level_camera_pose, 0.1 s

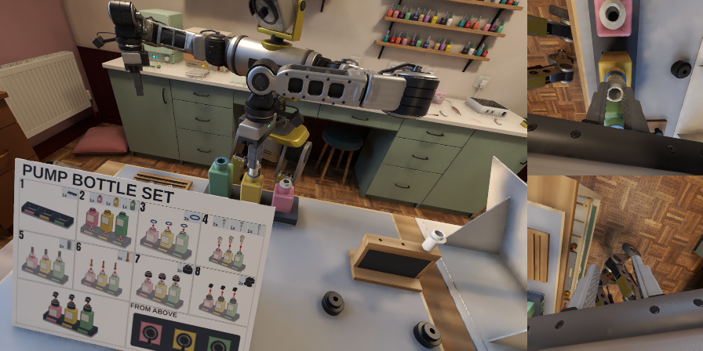R -381 309 799, 0 100 0, -37 0 93, 45. L 17 350 502, 1 100 1, -39 1 -92, 20. Base. Camera 533, 7 62 78, 99 -11 0
R405577450500600500463500593045 L504588376501600501461501408020 B500500500

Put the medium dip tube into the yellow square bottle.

L504589376501600501461501408018
